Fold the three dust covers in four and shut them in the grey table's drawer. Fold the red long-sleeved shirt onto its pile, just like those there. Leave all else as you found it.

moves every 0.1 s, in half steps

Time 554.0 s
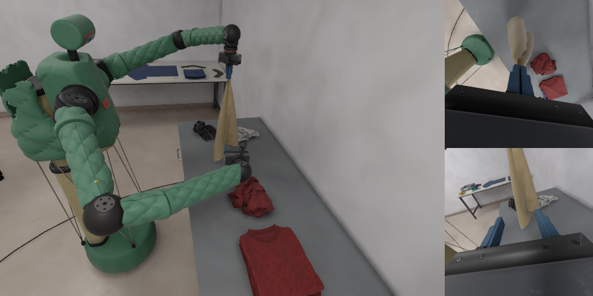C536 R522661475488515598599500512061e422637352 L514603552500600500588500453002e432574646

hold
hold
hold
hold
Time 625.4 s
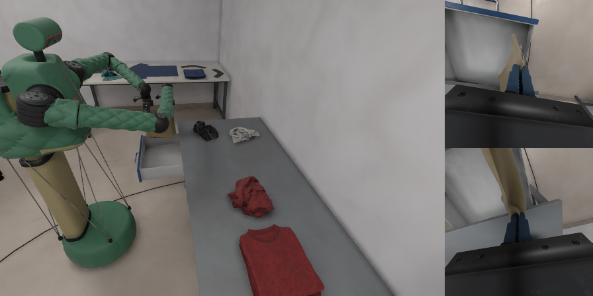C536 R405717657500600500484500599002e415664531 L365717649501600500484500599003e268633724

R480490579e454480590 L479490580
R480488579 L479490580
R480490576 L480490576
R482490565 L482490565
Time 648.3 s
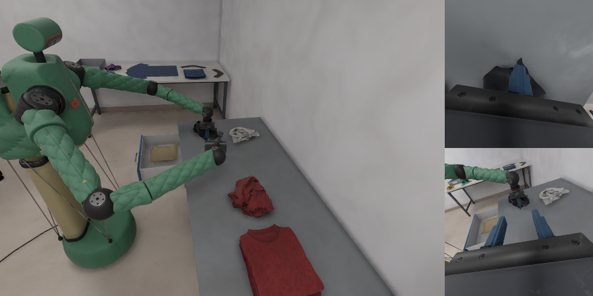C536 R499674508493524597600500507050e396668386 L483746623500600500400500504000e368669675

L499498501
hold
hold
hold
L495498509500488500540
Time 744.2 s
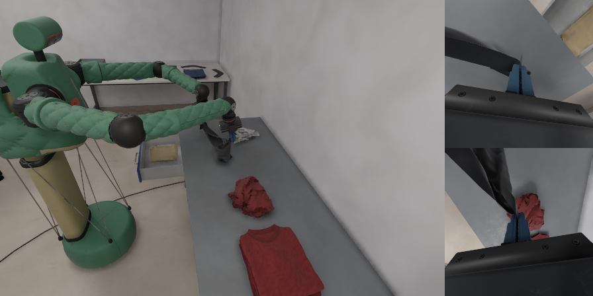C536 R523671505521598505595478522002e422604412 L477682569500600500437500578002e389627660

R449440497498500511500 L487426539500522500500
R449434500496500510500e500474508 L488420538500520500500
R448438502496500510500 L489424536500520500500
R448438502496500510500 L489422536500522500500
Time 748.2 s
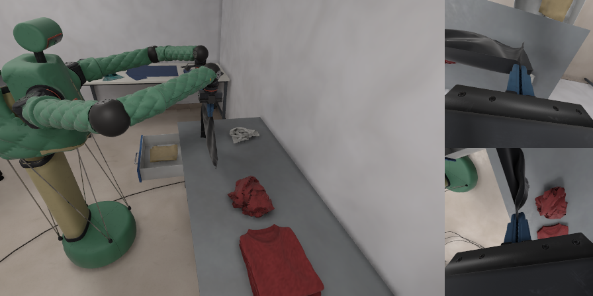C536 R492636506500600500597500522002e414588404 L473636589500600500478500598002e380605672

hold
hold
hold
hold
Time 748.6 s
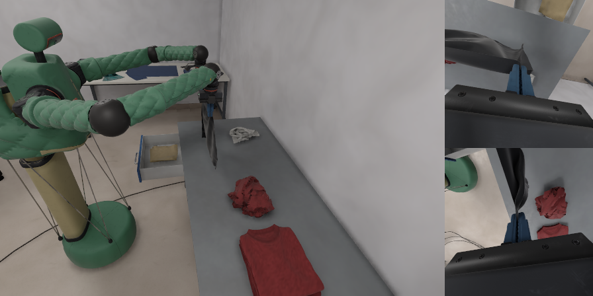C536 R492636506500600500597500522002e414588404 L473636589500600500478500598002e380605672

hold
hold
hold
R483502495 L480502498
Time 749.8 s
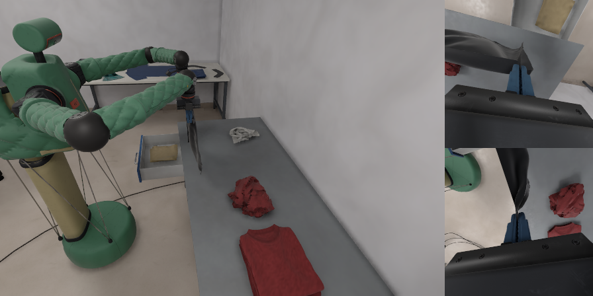C536 R465645499503600501597497522002e404592388 L446644584503600500478500598002e371609683

R476544494501500490500e498520490 L474546499504500490500
R516542503501500487500e512512508 L513546506504500490500
R550542513502500486500 L546546514504500487500
R569546516502500486500 L566546519504500487500
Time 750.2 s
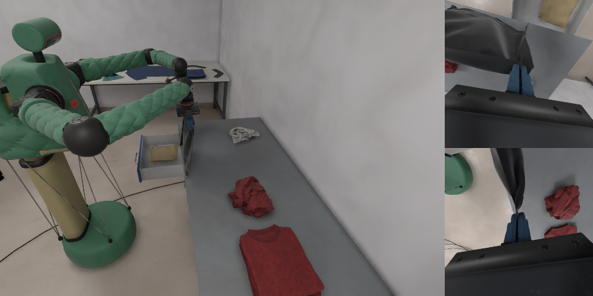C536 R470654501511599503597489522002e404595387 L451653585511599502478500598002e369612685

R575546516503500484500 L573544520503500484500
R572544516503500484500 L569546519505500486500
R567544515502502486500e532520536 L563548519504500487500
R563548513501502487500e533520541 L560552516504500487500
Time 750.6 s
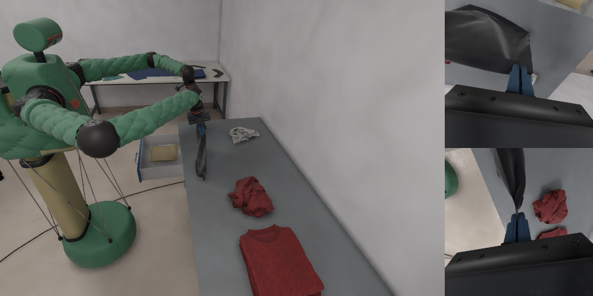C536 R484663504519598505596480521002e408599391 L465663588519598504478500598002e372617682

R562552515501500487500e533526541 L559554518502498489500
R562558515502500489500e533532541 L559558518504498490500
R563558513501500490500e535534545 L559560518504500490500
R560560514501500490500e532534542 L558562517504500490500
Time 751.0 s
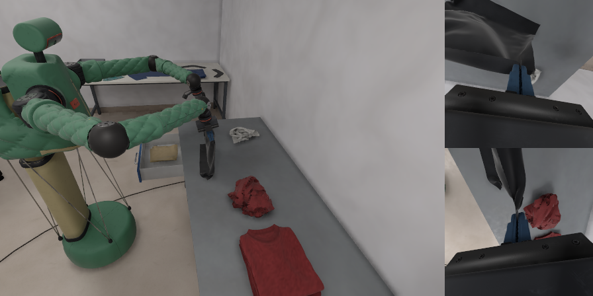C536 R497675507525597506594474521002e413603397 L478675591526596506478500598002e375623679

R560560514501500490500e534536546 L558560517502500491500
R559556512502500489500e531534544 L556560515502500491500
R560558514502500489500 L558560517504500490500
R562558512501500487500 L558560517502500489500
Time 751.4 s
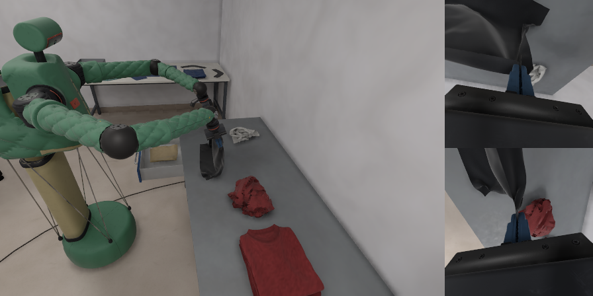C536 R509687510531595508592468521002e418609403 L490687594531595507478500598002e378629676

R559560512501500490500 L558560517502500489500
R559558512501502490500e531540555 L558560517504500490500e525536463
R560558514501502490500e532542558 L558560517502500491500e530532457
R559558512499500489500 L556558515502500491500
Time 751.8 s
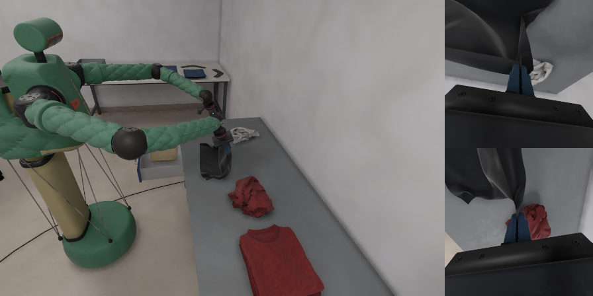C536 R522700512536593509591463520002e422616411 L503699596537593508478500598002e382634671

R559558512501500490500 L558558517504500490500
R560558511502500489500e528548562 L558560517504500490500
R560556514502500489500e528544568 L556560515504500490500
R559558512499500489500 L555558517502498489500
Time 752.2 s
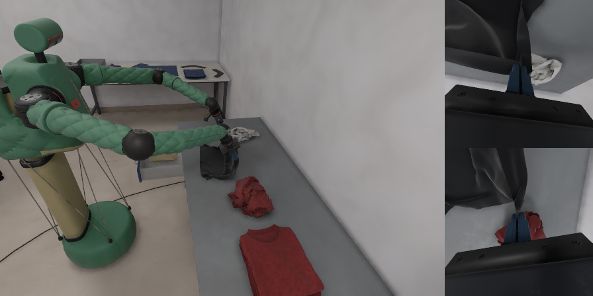C536 R534712515542590510588457520002e426623419 L515711599542590509479500598002e385641664

R559554512499500489500 L555556517501498490500
R547548510501500490500 L545550516502500491500
R534532507 L532536510
R517516502 L513518506
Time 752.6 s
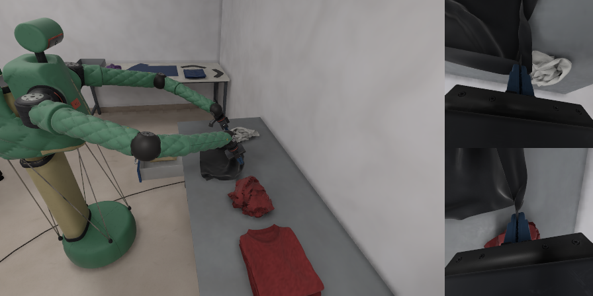C536 R543721517546588511586453520002e429630427 L524721601546588510478500598002e388647657

hold
hold
L496498502
Le513506474
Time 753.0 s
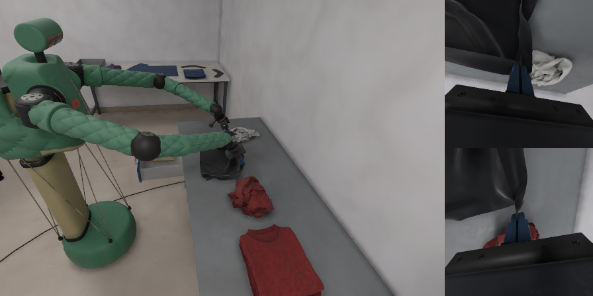C536 R543721517546588511586453520002e429631428 L524721601546588510478500598002e389647657

hold
hold
hold
hold
hold
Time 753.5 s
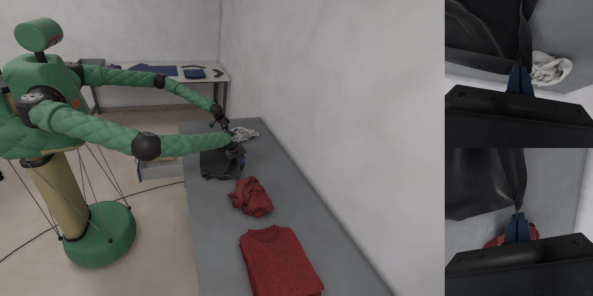C536 R543721517546588511586453520002e429631428 L524721601546588510478500598002e389647657

R486488495 L486490501
R473480492 L474482499500500503500
R454472488e496492486 L460472497497500506500
R443470486499502499500e492488476 L450470493498500509500
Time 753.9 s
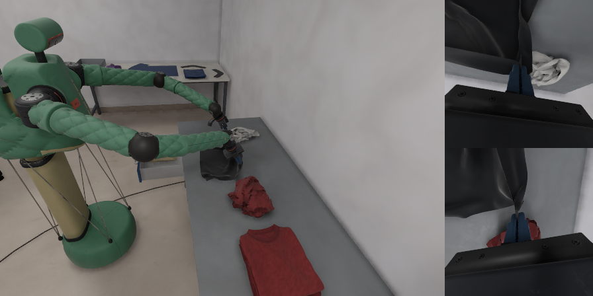C536 R538719516546588511586453520002e428628423 L521718601545589510479500598002e387645660

R434476484501504499500e491490474 L442482493499500510500
R431492484503506500500 L437500492499502510500
R431506484501506501500 L436514494499502510500
R431520484501508501500 L436522494501502511500e491514508
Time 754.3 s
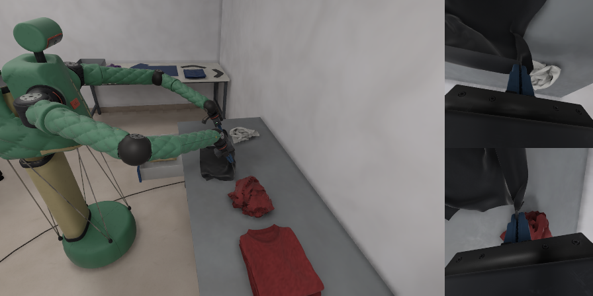C536 R525716513547588511586452516002e424625413 L509716599540591508480500598002e383644666

R431524484501508501500 L437528492501502511500e493514505
R430526483504510501500 L439532494501504511500e495516503
R434530484504510501500 L440536492501504511500
R437538484504514501500e491528486 L442538493499502513500
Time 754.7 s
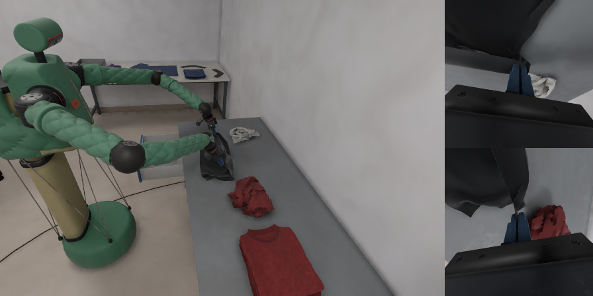C536 R512722511547588511587452509002e419628405 L497722597533594507482499598002e380646670

R440544486506514503500e492532491 L445544496499502513500
R445548486507516501500e488548487 L449548497499502513500
R447552487507516501500e481578483 L450552496499504513500
R450552487507516501500e476594484 L453550496499504513500
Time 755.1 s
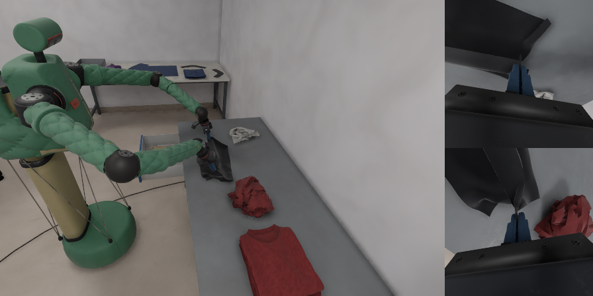C536 R500731509547588511588453498002e415636400 L488732595525597505484499599002e378650671

R457544488504514501500e475588486 L460542497499502510500
R468532490503510500500e481572494 L469530499499500507500
R483516492501506499500e492546503 L480516501500500506500
hold
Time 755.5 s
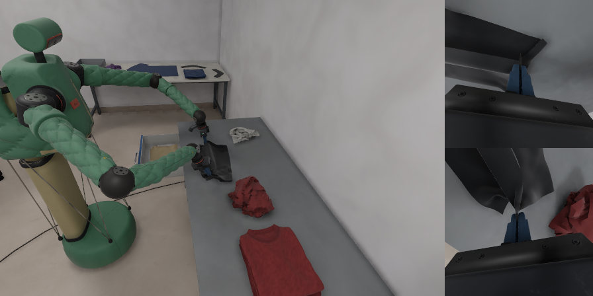C536 R494739507547588511588454490002e410650395 L482738594520598504486499599002e377653672

L496500504
hold
hold
R504480498497500503500e505512512 L499482504501504501500
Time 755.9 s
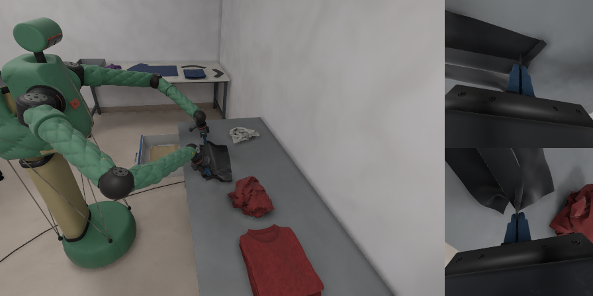C536 R494739507547588511588454490002e410650395 L482738594519598504486499599002e377653672

R508460500495498506500e505514512 L503462505501510501500
R516438501493494510500 L509436505503516503500
R520422502492492512500 L512420505503520505500
R523410502492492512500 L516408506505520507500e523458483
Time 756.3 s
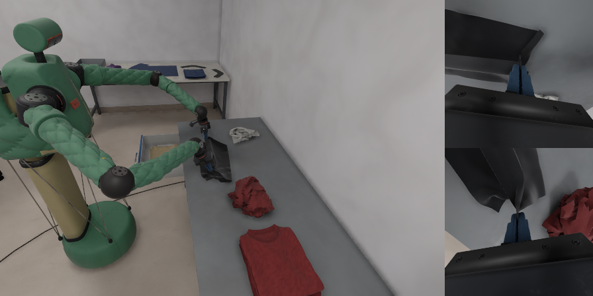C536 R496728508540591511591460495002e411648396 L484727594518598503496498600002e378647672

R523410502491492513500 L513410506505520507500e524454482
R524408500491490513500 L514408505503522505500e520458483
R523410502491490513500 L514408505503522505500e519464482
R523410502491492513500 L514408505503522505500e523462477
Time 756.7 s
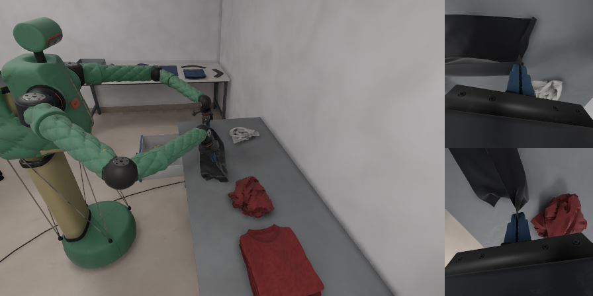C536 R501710509531595509595469503002e415639399 L488709594514599502511497599002e380638672

R520410502491492513500 L512408505505522507500e525458474
R518406500489490515500 L507406504505522507500e520462478
R513408498491490516500 L499408501505524507500e519462479
R503404497494492513500 L487408499502524507500e513462485
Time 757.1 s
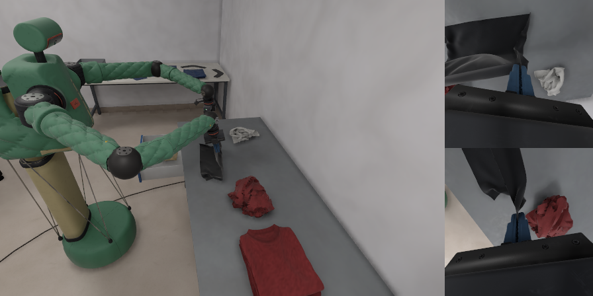C536 R505693509520598506597479511002e418631404 L490691594510599502526496596002e382628670

R491408495493494510500 L477410498502524507500e509464490
R483406492495496509500 L470408497500524506500
R477406490493496510500e511466518 L466410496502524507500
R475406489493494510500 L466412496502524507500
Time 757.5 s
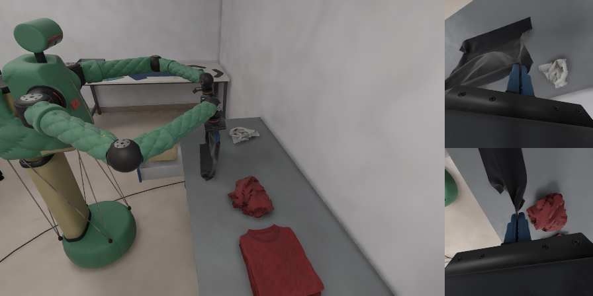C536 R502674509513599504598486515002e419623404 L485673593506600500542497591002e381620672

R475408489495494512500e509458516 L466412493503524505500e508484488
R474412490495496512500e508452518 L464416495500524506500e504468493
R474410490493496510500e507454517 L464418495502524507500
R470414489493494510500e507464517 L460416497502526507500
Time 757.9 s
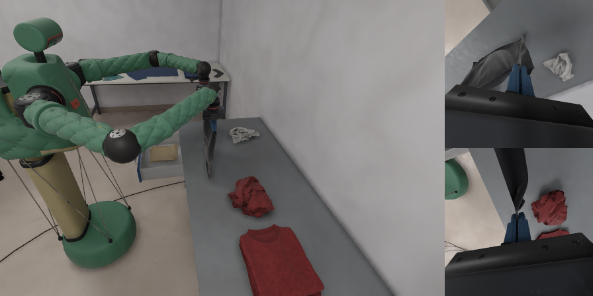C536 R497657507505600502598495519002e419613404 L479655591503600499557499582002e380611673

R461424487495494509500e505474512 L452430494502524507500
R448444483496496507500e496482496 L440448492502514504500
R435460482 L430466488501506501500
R424480480 L418484486
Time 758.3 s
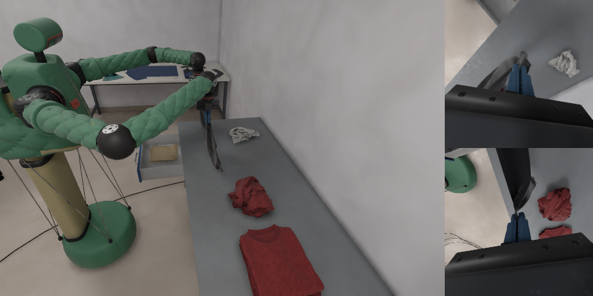C536 R487645505500600501597499522002e416608400 L468644588501600499566500575002e377606676

R415494478 L411496485501502501500
R411500477 L407502487
R411500477e475506465 L407502484e481504521
R409502475e475504465 L407502484e480500520
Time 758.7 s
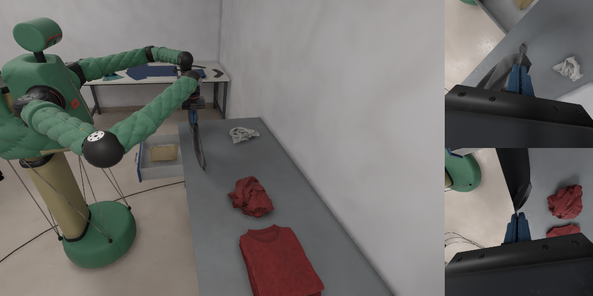C536 R469644501501600501597499522002e409609390 L450644584501600499567500574002e371607683

R412500478e476504467 L410500484
R427500480 L424502489
R448500486 L444502493
R473500492 L469502499
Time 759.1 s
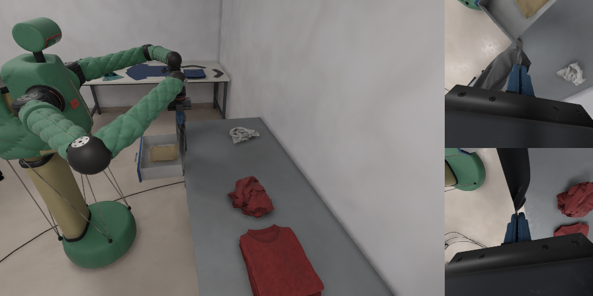C536 R454645497500600501597499522002e403609383 L435644581501600499567500574002e367606686

hold
R499498499
hold
hold
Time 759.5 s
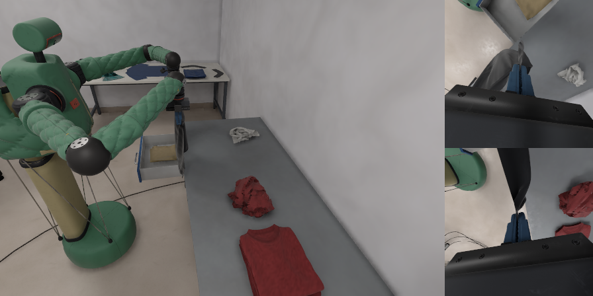C536 R453645497500600501597500522002e403609382 L434645581500600499567500574002e367606687

hold
hold
hold
hold
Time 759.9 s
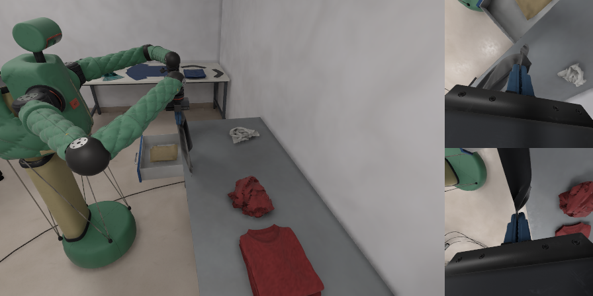C536 R453645497500600501597500522002e403609382 L434644581500600499567500574002e367606687

hold
hold
hold
hold
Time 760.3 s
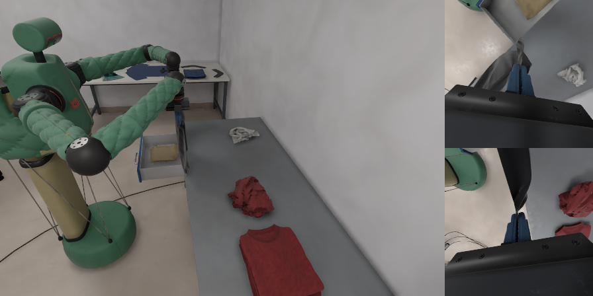C536 R453645497500600501597500522002e403609382 L434645581500600499567500574002e367606687

hold
hold
hold
hold
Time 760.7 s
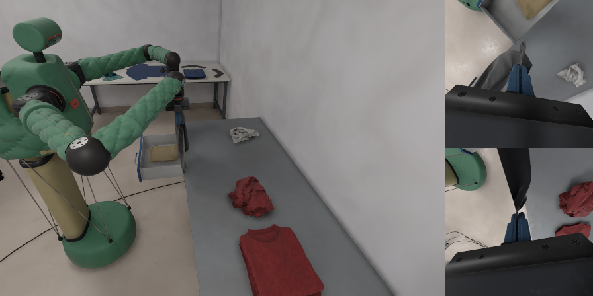C536 R453645497500600501597500522002e403609382 L434645581500600499567500574002e367606687

hold
hold
hold
hold
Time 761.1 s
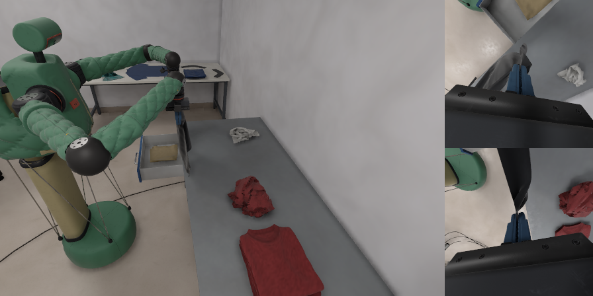C536 R453645497500600501597500522002e403609382 L434645581500600499567500574002e367606687

hold
hold
hold
hold
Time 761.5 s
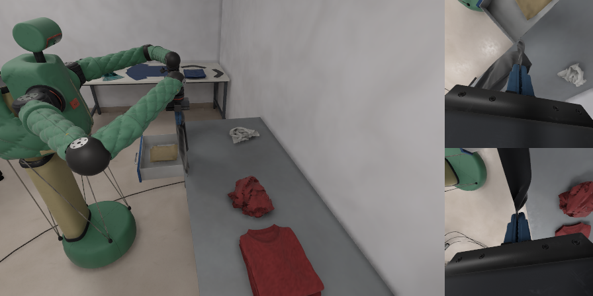C536 R453645497500600501597500522002e403609382 L434645581500600499567500574002e367606687

hold
hold
hold
hold
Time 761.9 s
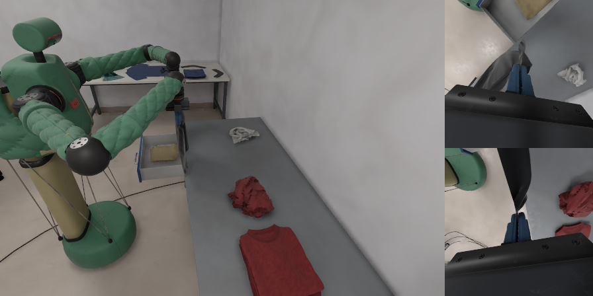C536 R453645497500600501597500522002e403609382 L434645581500600499567500574002e367606687

hold
hold
hold
hold
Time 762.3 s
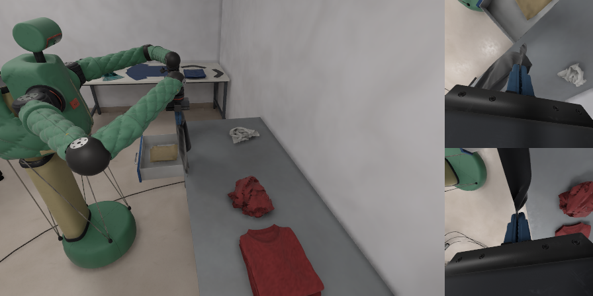C536 R453645497500600501597500522002e403609382 L434645581500600499567500574002e367606687

hold
hold
hold
R484502494 L480504501
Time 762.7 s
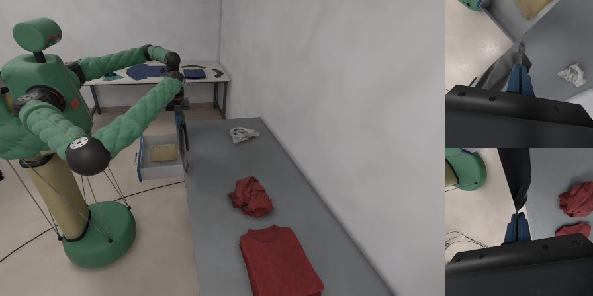C536 R453645497500600501597500522002e403609382 L434645581500600499567500574002e367606687

R468506490 L464508498
R448510486 L446512495
R437514484 L433516491
R440524484 L436526491
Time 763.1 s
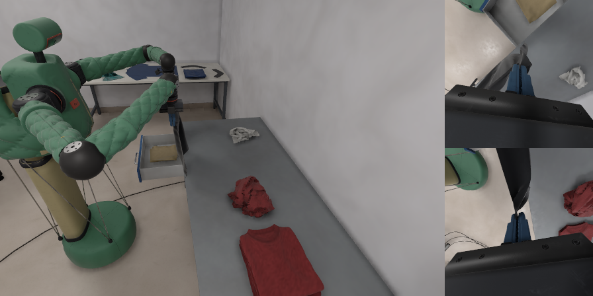C536 R444647495500600501597500522002e399611378 L425647579501600499567500574002e365608689

R453534487e488512487 L449536494
R473550492 L469552499e499526504
R493558496 L489560503e504528498
R514556502 L509558508
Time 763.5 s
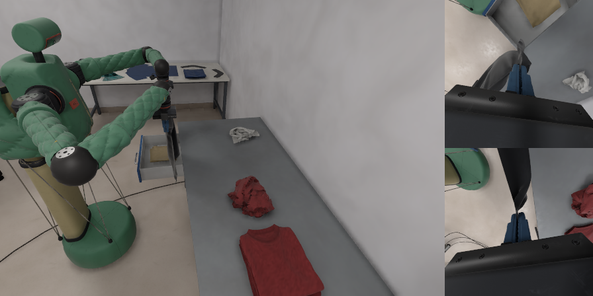C536 R438657493500600501597500522002e396614375 L419656577500600499567500575002e363612690

R530544505499500499500 L526546513
R549526509498500496500 L545528516503500497500
R562510512500500494500 L559512518
R570502514500500494500 L566504519503500494500
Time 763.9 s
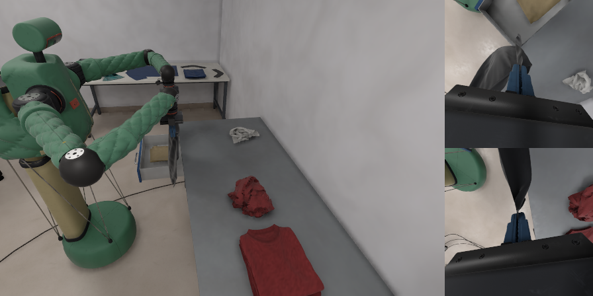C536 R447663495501600501597499522002e399616378 L428663579501600500567499574002e365615689

R573502514498502493500 L569502522503500494500e520500480
R575500516498502493500e538502545 L571502523503500494500
R575500516498500493500e536500543 L571500523504500496500
R575498516500500494500e533496541 L571500523503500494500
